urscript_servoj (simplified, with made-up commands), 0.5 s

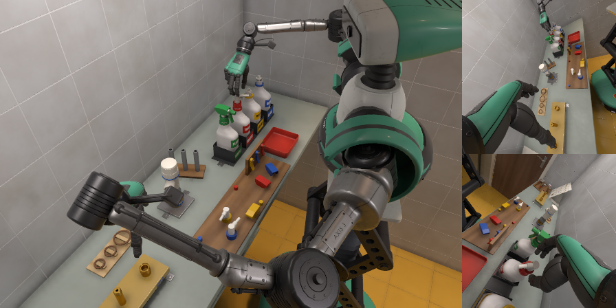R joints 89 83 -95 92 125 -69 -73, 423 -382 1080, 0 0 -100, 30 96 0, 44, tips 15 17 124, 24 76 126, 6 77 125, -10 40 65, -22 39 59. L joints 72 71 -40 77 111 -102 -57, 438 422 1259, 0 1 -100, -35 94 0, 96, tips 15 12 123, 21 -106 124, 4 -106 125, -13 -107 122, -28 -104 102. Torso joints 391. Base. Camera 156 784 1823, 19 -72 -67, -97 -24 -2
right: servoj([1.5536, 1.4452, -1.6519, 1.5970, 2.1842, -1.2129, -1.2684])
right: rq_move(137)
right: set_thumb([0.015, 0.017, 0.124])
right: set_index([0.024, 0.076, 0.126])
right: set_middle([0.006, 0.077, 0.125])
right: set_ring([-0.010, 0.040, 0.065])
right: set_little([-0.022, 0.039, 0.059])
left: servoj([1.2486, 1.2462, -0.6928, 1.3483, 1.9311, -1.7878, -1.0035])
left: rq_move(0)
left: set_thumb([0.015, 0.012, 0.123])
left: set_index([0.021, -0.106, 0.124])
left: set_middle([0.004, -0.106, 0.125])
left: set_ring([-0.013, -0.107, 0.122])
left: set_little([-0.028, -0.104, 0.102])
set_torso([0.391])
set_base([0.000, 0.000, 0.0000])

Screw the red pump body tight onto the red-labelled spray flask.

right: servoj([1.5455, 1.3700, -1.6412, 1.5261, 2.2039, -1.2743, -1.3532])
right: set_thumb([0.015, 0.016, 0.124])
right: set_index([0.024, 0.076, 0.125])
right: set_ring([-0.010, 0.041, 0.066])
right: set_little([-0.021, 0.040, 0.059])
left: servoj([1.2479, 1.2477, -0.6925, 1.3498, 1.9324, -1.7873, -1.0031])
set_base([0.000, 0.000, 0.0001])
